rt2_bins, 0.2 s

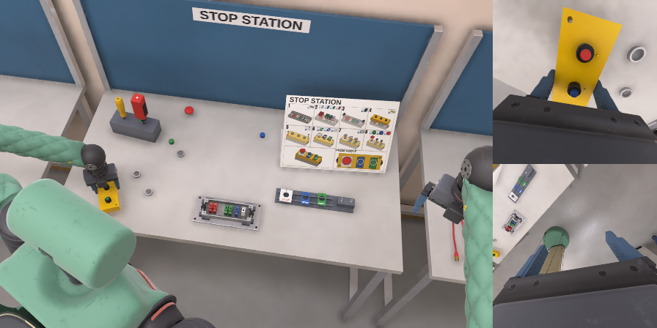R 603 -531 651, 0 0 -100, 0 -100 0, 110. L 383 472 53, 0 0 -100, 79 -61 0, 68. Base. Camera 1 -429 1525, 45 31 -84, 59 -80 2

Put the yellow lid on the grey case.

0 129 128 128 128 128 128 0 145 94 135 128 128 152 123 128 128 128
